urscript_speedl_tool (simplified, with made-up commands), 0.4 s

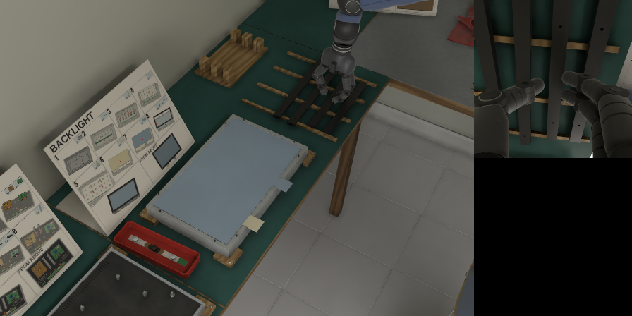R 314 1257 1455, -5 100 3, 85 6 -52, 26, tips 0 -25 176, 15 23 178, -15 24 178. Base. Camera 1304, 0 74 68, 100 0 0

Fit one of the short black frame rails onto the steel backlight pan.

speedl(in_tool([-0.006, 0.006, -0.003, 0.00, 0.00, 0.00]), a=5)
rq_move(200)
set_thumb([0.000, 0.000, 0.000])
set_index([0.000, 0.000, 0.000])
set_middle([0.000, 0.000, 0.000])
set_base([0.000, 0.000, 0.000])
